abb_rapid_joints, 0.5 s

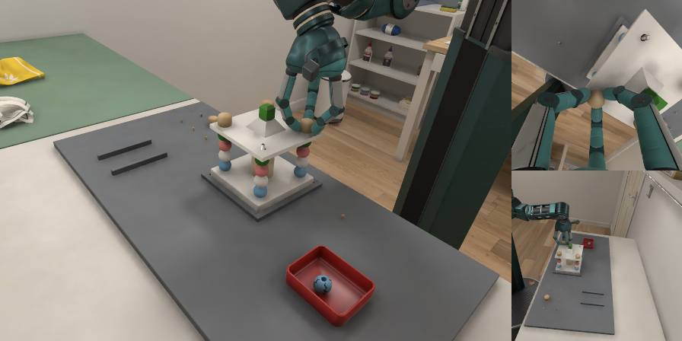R joints -35 13 94 42 -110 91, 330 261 153, 0 0 -100, 74 -68 0, 22, tips 0 -20 152, 16 9 152, -17 10 152. Torso joints 836. Base. Camera 425 835 429, -1 -83 -56, -100 -2 5
MoveAbsJ [-35.3,12.5,93.6,41.9,-110.0,91.4], vmax, fine, tool0;
g_MoveTo 22.3;
Set_thumb [0.0,-19.7,151.6];
Set_index [16.4,9.4,152.3];
Set_middle [-17.0,9.8,152.2];
Set_torso [836.3];
Set_base [0.0,0.0,0.0];

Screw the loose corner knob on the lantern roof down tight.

MoveAbsJ [-39.2,1.8,107.6,24.2,-77.7,143.2], vmax, fine, tool0;
g_MoveTo 6.1;
Set_thumb [0.0,-8.1,146.3];
Set_index [0.7,0.0,142.8];
Set_middle [-0.6,0.6,142.7];
Set_base [0.1,0.0,0.0];
